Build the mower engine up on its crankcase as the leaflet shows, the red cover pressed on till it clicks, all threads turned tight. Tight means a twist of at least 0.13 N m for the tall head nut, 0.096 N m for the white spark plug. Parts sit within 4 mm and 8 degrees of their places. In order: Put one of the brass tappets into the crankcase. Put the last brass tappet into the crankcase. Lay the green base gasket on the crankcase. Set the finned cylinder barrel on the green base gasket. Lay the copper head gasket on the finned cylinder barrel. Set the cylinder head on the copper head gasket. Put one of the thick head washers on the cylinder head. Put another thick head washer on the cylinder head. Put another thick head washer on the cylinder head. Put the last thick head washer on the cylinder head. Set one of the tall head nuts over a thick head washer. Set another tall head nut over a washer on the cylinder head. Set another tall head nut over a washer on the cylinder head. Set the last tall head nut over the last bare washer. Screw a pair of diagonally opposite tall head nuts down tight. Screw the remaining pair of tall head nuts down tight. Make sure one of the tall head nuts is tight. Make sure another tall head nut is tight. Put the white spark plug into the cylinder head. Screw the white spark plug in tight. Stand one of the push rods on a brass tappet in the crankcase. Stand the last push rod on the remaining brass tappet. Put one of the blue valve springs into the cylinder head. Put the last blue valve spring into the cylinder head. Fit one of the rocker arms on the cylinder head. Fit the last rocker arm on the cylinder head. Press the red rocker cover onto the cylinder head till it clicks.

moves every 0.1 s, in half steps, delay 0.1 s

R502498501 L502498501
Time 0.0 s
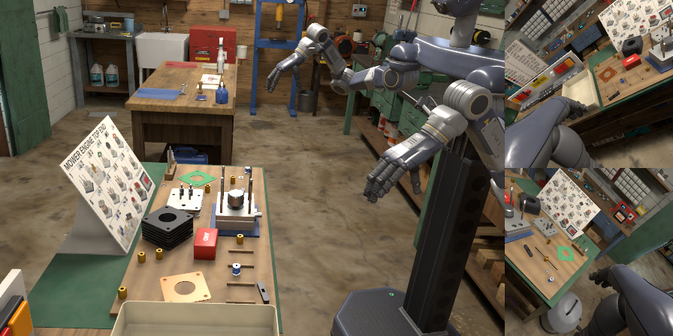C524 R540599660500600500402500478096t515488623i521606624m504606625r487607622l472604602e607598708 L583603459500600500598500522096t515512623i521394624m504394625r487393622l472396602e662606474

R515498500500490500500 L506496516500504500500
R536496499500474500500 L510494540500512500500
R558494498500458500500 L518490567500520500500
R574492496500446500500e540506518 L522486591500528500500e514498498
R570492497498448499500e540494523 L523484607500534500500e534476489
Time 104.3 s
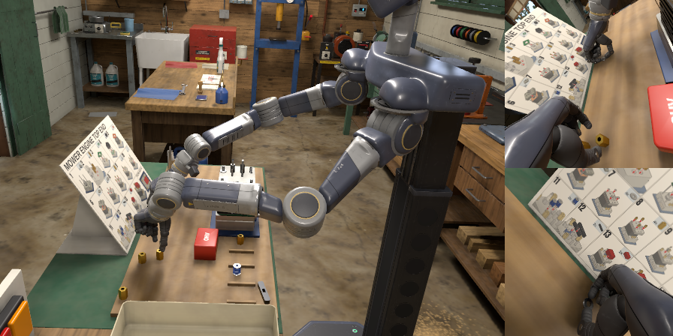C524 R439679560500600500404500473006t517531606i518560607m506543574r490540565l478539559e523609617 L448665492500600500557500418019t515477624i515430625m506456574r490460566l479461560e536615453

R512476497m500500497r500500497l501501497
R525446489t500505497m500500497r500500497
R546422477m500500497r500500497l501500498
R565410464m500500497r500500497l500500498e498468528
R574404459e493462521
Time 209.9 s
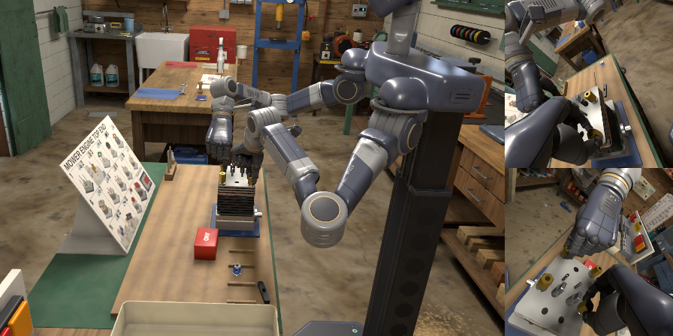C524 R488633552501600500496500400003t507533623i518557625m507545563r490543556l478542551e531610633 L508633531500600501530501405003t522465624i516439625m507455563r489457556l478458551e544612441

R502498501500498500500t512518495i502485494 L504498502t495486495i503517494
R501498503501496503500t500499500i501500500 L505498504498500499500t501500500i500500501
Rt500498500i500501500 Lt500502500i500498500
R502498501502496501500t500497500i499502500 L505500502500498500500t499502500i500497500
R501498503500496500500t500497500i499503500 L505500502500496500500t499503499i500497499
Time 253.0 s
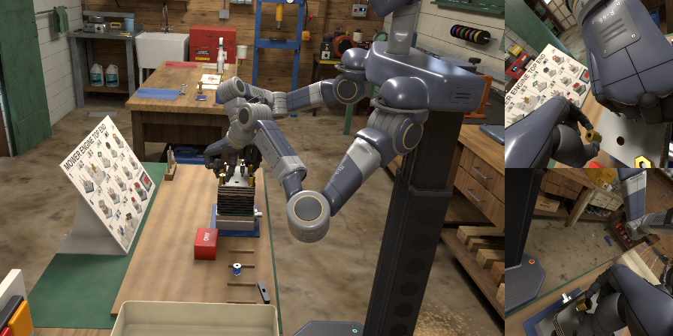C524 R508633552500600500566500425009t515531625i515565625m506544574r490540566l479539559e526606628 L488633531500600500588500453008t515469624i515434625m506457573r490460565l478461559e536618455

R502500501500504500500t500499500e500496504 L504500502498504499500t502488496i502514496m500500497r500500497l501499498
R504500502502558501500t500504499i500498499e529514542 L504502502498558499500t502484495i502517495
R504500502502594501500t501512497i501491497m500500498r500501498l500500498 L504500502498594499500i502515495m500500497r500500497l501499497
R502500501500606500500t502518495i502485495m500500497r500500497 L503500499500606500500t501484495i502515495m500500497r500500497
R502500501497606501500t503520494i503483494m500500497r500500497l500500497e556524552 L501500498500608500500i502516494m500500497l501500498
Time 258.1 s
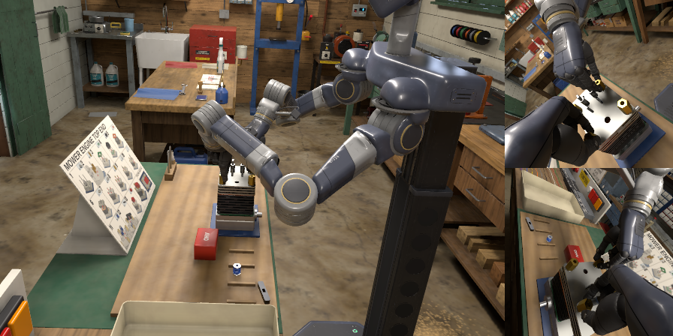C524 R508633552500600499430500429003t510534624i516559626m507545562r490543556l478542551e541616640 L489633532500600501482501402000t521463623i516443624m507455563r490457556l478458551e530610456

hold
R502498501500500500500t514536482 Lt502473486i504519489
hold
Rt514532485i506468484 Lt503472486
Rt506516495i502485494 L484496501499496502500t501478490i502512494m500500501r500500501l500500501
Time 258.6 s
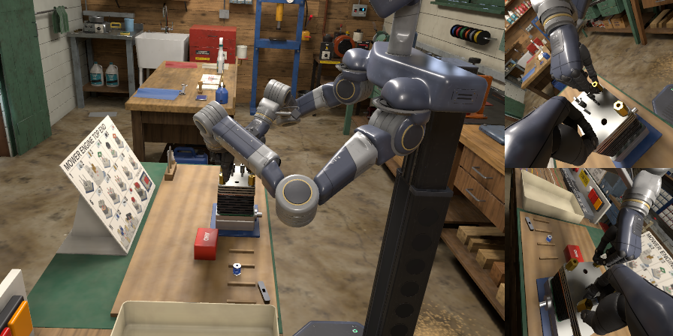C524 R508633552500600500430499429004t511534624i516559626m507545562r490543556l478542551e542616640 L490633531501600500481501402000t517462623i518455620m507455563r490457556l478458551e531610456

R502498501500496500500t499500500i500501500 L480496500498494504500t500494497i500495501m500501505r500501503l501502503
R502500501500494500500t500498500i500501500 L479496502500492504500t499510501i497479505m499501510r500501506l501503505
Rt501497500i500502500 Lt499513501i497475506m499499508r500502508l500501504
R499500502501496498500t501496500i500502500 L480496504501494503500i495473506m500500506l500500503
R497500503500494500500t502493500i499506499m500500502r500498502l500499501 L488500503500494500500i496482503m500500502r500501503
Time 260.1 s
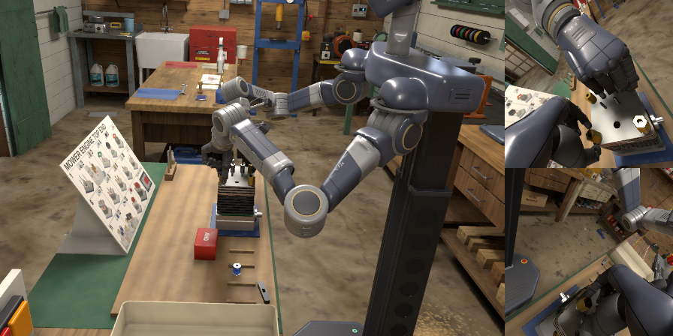C524 R508633552500600500552500415014t515527624i515567625m507543574r490540565l479539559e530608632 L487633531500600500544500410016t515474624i515430626m506457574r490459566l479461560e538614449

Rt500504500i500495500 L504498502500448500500t500497500i500503500
Rt500503500i500495500 L503498503499484502500
Rt500503500i500495500 Li500503500
R503500499500502500500t500503501i500499500 L501500498500500500500t500497501i500503500
R503500499500504500500t500501500i500500499 Li500503500
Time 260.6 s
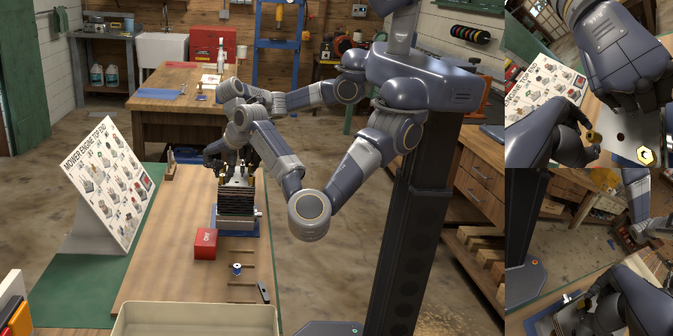C524 R508633552500600500555500416006t515531625i515562626m507544574r490540566l479539559e530608632 L487633531500600500569500428011t515471624i515433626m506457574r490459566l479461560e538615450

R502500501500506500500t501509497i502488496r500500499 L502498501500502500500t500497500i500504500
R502500501500526500500t502523491i504475490m500500497r500500497l500500498 L504498502500504500500t500495500i500504500
R502500501500554500500t504533484i507465483e530512531 L502498501500506500500t500495500i501504500
R504498502500570500500t505533484i504466482m500500497r500500497l501500497 L502498501500524500500t500501500i501504500
R505498502500574500500t506533484m500500497r500500497 L502498501500548500500t500491497i501508497r500500499l500500499
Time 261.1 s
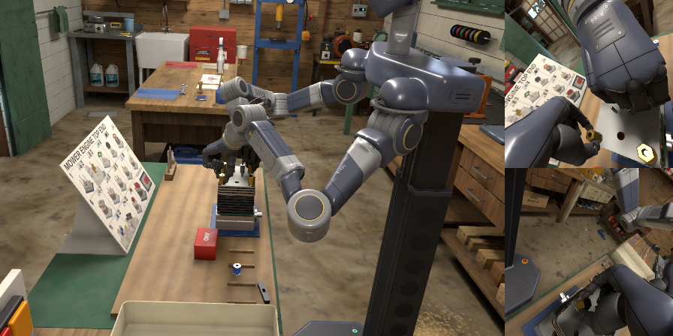C524 R508633552500600500529500404003t512534624i519559625m507544571r490540563l479539558e536611638 L487633531500600500565500424006t515468625i516437626m506457574r490459566l479461560e538615450

R500498500499574502500t511533484m500500497r500500497l501500498 L502500501500562500500t502477491i503521491m500500497r500500497l500500497
R498498499502574501500t514533484m500500497r500500497l500500498 L500500500500566500500t504466484i506532483
R497498501502576501500e517504516 L502498501500568500500t502465483i507534482m500500497r500500497l501500497e476478513
R497498501499576502500t517534484i506469484m500500497r500501497l500500498 L503498503500568500500m500500497r500500497
R498498504499556502500 L505498504500550500500t496468484m500500497l501499498
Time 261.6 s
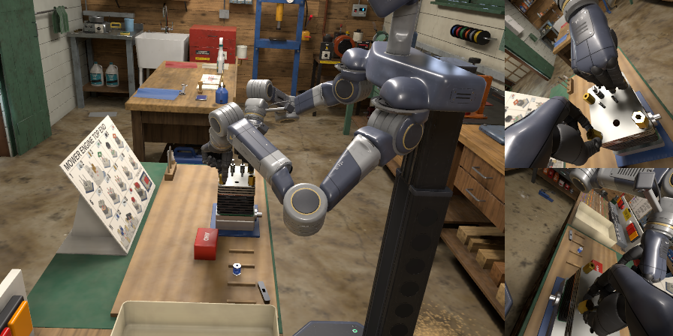C524 R509633552501600500454500411001t504534623i517556625m507544567r490540559l479540554e542614643 L486633531500600500506500400002t524464624i515438625m506456570r490460562l479461556e533610453

R498498505501526503500t521534483i505471484m500500497l500501498 L507498503500524500500t492468484i507534482m500500497r500500497l500499498
R498498505501510503500t523534483m500501498r499501498 L508498502500508500500i507535482m500500497l500500498
Lt490468484m500500497r500499497l500500498
R498498505502502501500t525534483m500501499r499501499l500501499
Lm500500497r500499498l500499498
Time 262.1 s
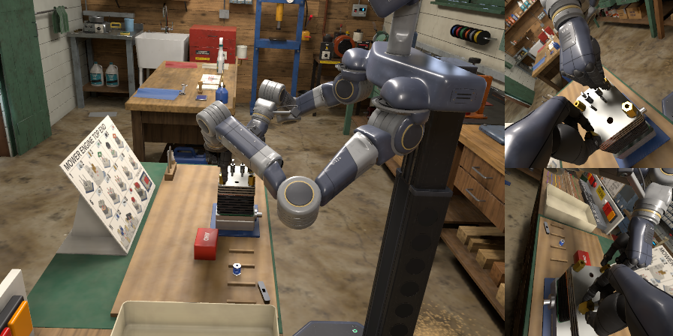C524 R509633552500600499444499417001t503535622i518556625m507545563r490542556l478541552e543615642 L488633531500600500494500400000t521463623i516441625m506456565r490459558l479460553e532610454

R499500502500500500500t526535482r500502499l500501499 L499500502500500500500
hold
Lm500499499r500499499l500499499
hold
hold
R498498504502500501500t515519495i501485494 L492498498499496502500t496484494i503516493
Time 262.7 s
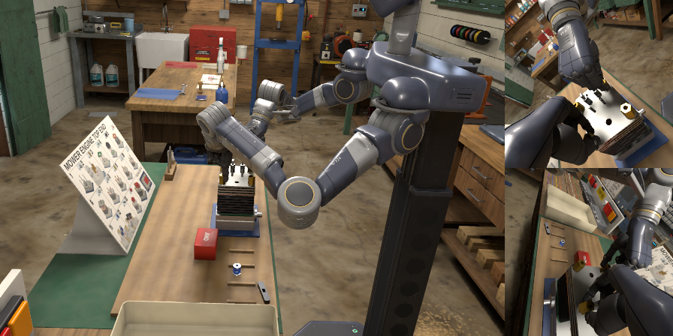C524 R509633552500600499444499417001t504534622i518556625m507545563r490543555l478542551e543615642 L489633532501600501493501400000t520462623i516443624m506455563r490458556l478458551e532610454

R498498505t499500500i500499500 L488498497498492504500t500501500i500501500m500501500
R498498505502498501500t500499500i500501500 L490498498498492504500t500501500i500499500
R498498505502498501500t501498500i500502500 L492498498499494502500t498502500i499498500
R496498505500498500500t502496500i500503500 L495500498499494502500t498503500i500498499
R498498504500496500500t504492501i499506500m500499503r500499502l500499501 L496500498499486502500t496507500i499495500m500500502r500501502l500501501
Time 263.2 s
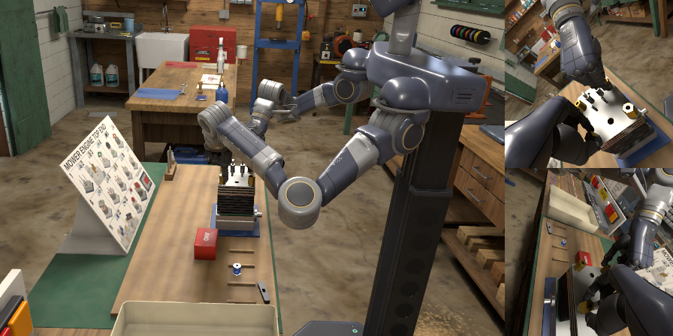C524 R509633552500600499447499416006t503532622i518560625m507545563r490543555l478542551e542615642 L488633531500600501497501400003t523466624i516439625m506456563r490458556l478458551e532611454

R501500503t507494501i498507499m500499507r500496504l501497503 L501500498498452499500t493508500i499494500m500500506r500503503l501503503
Rt508497501i497507499m500498507r500499505l500499504 L506500501498414499500t492507500i499493500m500500509r500501506l500501504
Rt507500501i498502500m500500506r500499503l501499503 L508498502499400502500t495503500i500498500r500500504l501502504
Rm499500504r500501504l500501504 L506496501501406503500t499496501i500503501m500500506r500500506l501501506e513508491
Rt503501501r500500504l501499504 L504498502502444501500i500503501
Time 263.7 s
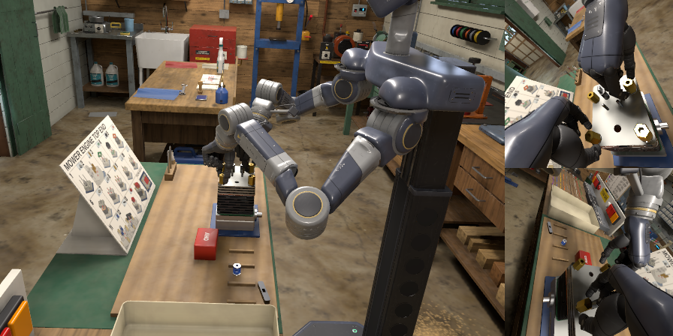C524 R508633552500600500448500415015t513526624i515569625m507543571r490541561l478540555e543615643 L488633531500600500557500418016t514475624i515431625m507457572r490460562l479461556e538615449

Rm500500502l501499504 L500498500500486500500i500504500
Rt501500500r500500502l500500502 L500500500500500500500t500495500i500506500
Rl500500501 L502500501500498500500t500495500i500506500
Rr500499501 L504498500500500500500t500497500i501506500
Rr500499501 L504498500500504500500t500493498i501507498
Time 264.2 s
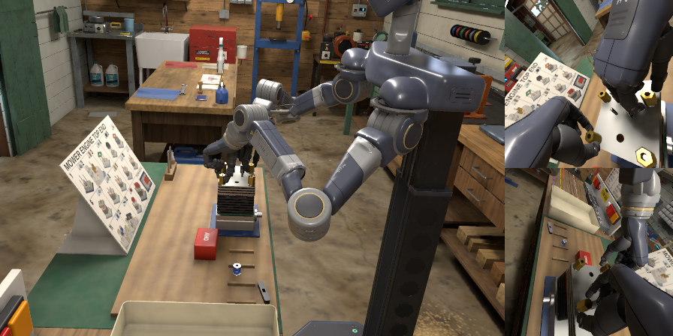C524 R508633552500600500448500415014t515526624i515568625m507543574r490541565l478539559e542615642 L488633531500600500570500428006t515468625i515438626m507457574r490460566l479461559e538615449

L503500499500504500500t502480493i503521492m500500497r500499498l500499498
L503500499500510500500t504469486i506532484r500500497l500500497
L503498499500538500500t504465483i507535481m500500497r500500497l501500497
L503498499500568500500t504465483i507536481m500500497r500500497l501499497
L503498499500580500500m500500497r500500497l501499498
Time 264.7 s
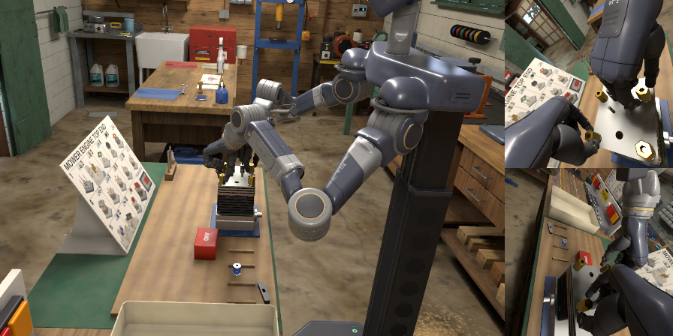C524 R508633552500600500448500415014t515526624i515568625m507543574r490540566l478539560e543615642 L488633531500600500553500415003t518465624i515439626m507456571r490460563l479461556e537614449

L504498502500576500500m500500497r500500497l500500498
L507498503500550500500t496467484m500500497r500500497l500500498
L510498502500522500500
Lt491468484m500500497r499499498l500499498
hold
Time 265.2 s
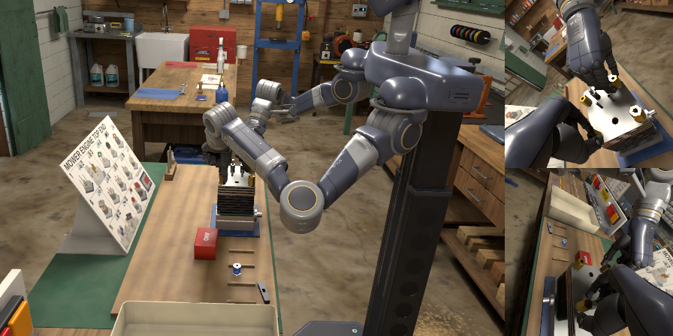C524 R508633552500600500448500415014t515526624i515568625m507543574r490540566l478539560e543615642 L487633531499600500510500401001t525464624i515439626m507456566r490460558l479460553e534611452

Lt490468484i508537480m500500497r500499498
hold
L498500499500500500500i506533481m500499498r500499499l500499499
hold
R498500499
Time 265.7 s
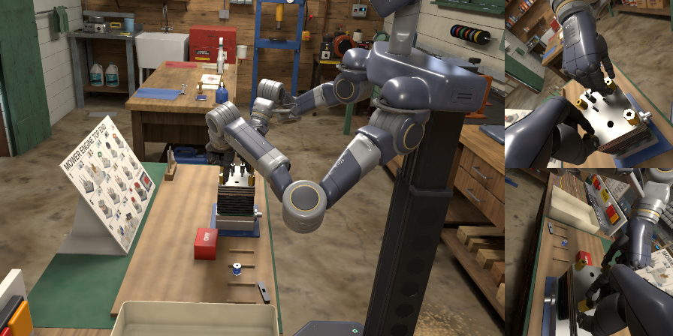C524 R509633552500600500448499415014t515526624i515568625m507543574r490540566l478539560e543615642 L489633532500600500508500400000t517463624i517444625m507456563r490458557l478459551e534612452

Lr499499499
Lt503469484i503518489
hold
Li504518489r500499500
R499490502 Lt503472485i503515490m500500501
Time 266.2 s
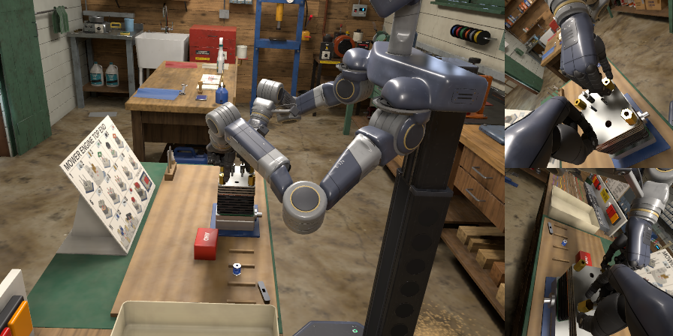C524 R508633552500600500448500415014t515526624i515568625m507543574r490540566l478539560e542615642 L490633531501600500508500400000t515462623i519456620m507455563r489458556l478458551e534612452

R500466500 L485496500501494503500t502486493i501501498m500501505r500502502l500500502
R496454505500494500500 L483496499501492503500t500506499i498482504m499501508r500502506l501503505
R487456514500484500500 Lt499515501i497473506r501503507l501502507
R476464524500468500500 L487496500499494502500i497470507m500500506r500501507
R462476535500452500500 L487498500499492502500i496474505m500500504r500500504l500500504
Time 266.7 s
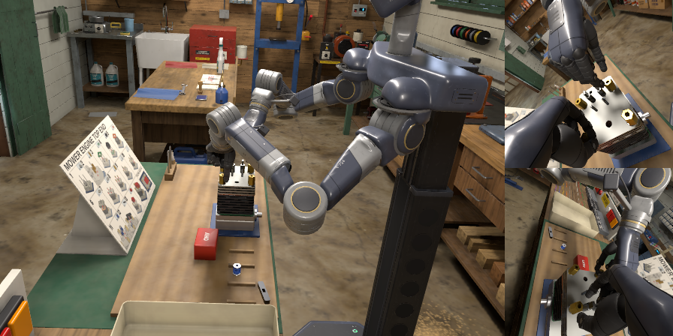C524 R507623554499600500456500410014t515526624i515568625m507543574r490540566l479539560e539609643 L489633531500600500511500401008t515471623i518441623m506456570r490460563l479461557e534612452

R456488535500442500500 L495490502500494500500t500502501i498492501l500500502
R458492520500438500500 L504466500i499503499
R462496500500436500500 L515452482500494500500t501494499i501507498
R462504478499436502500e446470449 L524458452499480502500t500499500i500504500
R463510466501440503500 L535474424500468500500t500495499i500504499
